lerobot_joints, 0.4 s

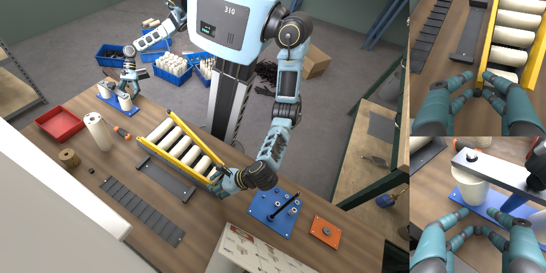R joints -46 18 31 107 77 -54 17, 286 -389 789, 57 34 -75, 51 -86 0, 30, tips 19 -23 131, 19 23 131, -19 14 130, -19 -15 130. L joints 7 21 5 89 54 -93 11, 461 246 845, 12 -56 -82, -98 -21 0, 14, tips 19 15 131, 19 -16 131, -19 -16 132, -19 15 131. Torso joints 769. Base. Camera 767 350 1555, -53 -29 -80, -56 83 7
{"right_j1.pos": -46.1, "right_j2.pos": 18.4, "right_j3.pos": 31.1, "right_j4.pos": 107.2, "right_j5.pos": 77.5, "right_j6.pos": -53.6, "right_j7.pos": 16.9, "right_grip.pos": 26, "right_thumb_x.pos": 18.6, "right_thumb_y.pos": -22.9, "right_thumb_z.pos": 131.0, "right_index_x.pos": 18.6, "right_index_y.pos": 22.8, "right_index_z.pos": 131.0, "right_middle_x.pos": -18.6, "right_middle_y.pos": 13.8, "right_middle_z.pos": 130.0, "right_ring_x.pos": -18.6, "right_ring_y.pos": -14.9, "right_ring_z.pos": 130.4, "left_j1.pos": 7.4, "left_j2.pos": 20.6, "left_j3.pos": 4.9, "left_j4.pos": 89.5, "left_j5.pos": 54.3, "left_j6.pos": -92.9, "left_j7.pos": 10.7, "left_grip.pos": 13, "left_thumb_x.pos": 18.6, "left_thumb_y.pos": 14.9, "left_thumb_z.pos": 131.4, "left_index_x.pos": 18.6, "left_index_y.pos": -15.6, "left_index_z.pos": 131.2, "left_middle_x.pos": -18.6, "left_middle_y.pos": -16.1, "left_middle_z.pos": 131.8, "left_ring_x.pos": -18.6, "left_ring_y.pos": 15.2, "left_ring_z.pos": 131.2, "t1.pos": 768.8, "forward.pos": 0.0, "left.pos": 0.0, "turn_left.pos": 0.0}

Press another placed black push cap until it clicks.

{"right_j1.pos": -46.1, "right_j2.pos": 18.4, "right_j3.pos": 31.1, "right_j4.pos": 107.2, "right_j5.pos": 77.5, "right_j6.pos": -53.6, "right_j7.pos": 16.9, "right_grip.pos": 27, "right_thumb_x.pos": 18.6, "right_thumb_y.pos": -23.4, "right_thumb_z.pos": 130.9, "right_index_x.pos": 18.6, "right_index_y.pos": 22.9, "right_index_z.pos": 131.0, "right_middle_x.pos": -18.6, "right_middle_y.pos": -0.6, "right_middle_z.pos": 123.3, "right_ring_x.pos": -18.6, "right_ring_y.pos": -0.9, "right_ring_z.pos": 124.7, "left_j1.pos": 7.8, "left_j2.pos": 21.1, "left_j3.pos": 5.3, "left_j4.pos": 91.8, "left_j5.pos": 55.0, "left_j6.pos": -95.0, "left_j7.pos": 12.6, "left_grip.pos": 13, "left_thumb_x.pos": 18.6, "left_thumb_y.pos": 14.8, "left_thumb_z.pos": 131.4, "left_index_x.pos": 18.6, "left_index_y.pos": -15.5, "left_index_z.pos": 131.3, "left_middle_x.pos": -18.6, "left_middle_y.pos": -14.5, "left_middle_z.pos": 130.6, "left_ring_x.pos": -18.6, "left_ring_y.pos": 15.4, "left_ring_z.pos": 130.8, "t1.pos": 768.8, "forward.pos": -0.1, "left.pos": 0.2, "turn_left.pos": 0.0}
